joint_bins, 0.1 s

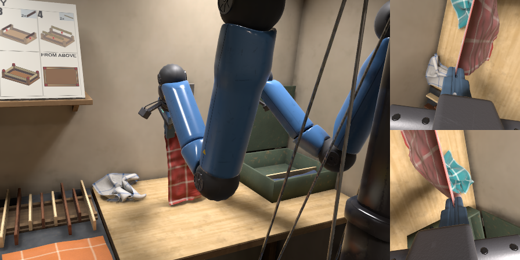R joints -24 8 123 -2 -101 -67, 511 -36 260, 49 17 -85, 87 -5 49, 2. L joints 1 4 128 12 -103 -86, 512 177 259, 49 -20 -85, -87 -4 -49, 2. Torso joints 755. Base. Camera -424 577 549, 85 -45 -26, -45 -89 5

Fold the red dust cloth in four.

128 130 129 127 127 127 12 128 130 129 128 127 130 14 128 128 128 128
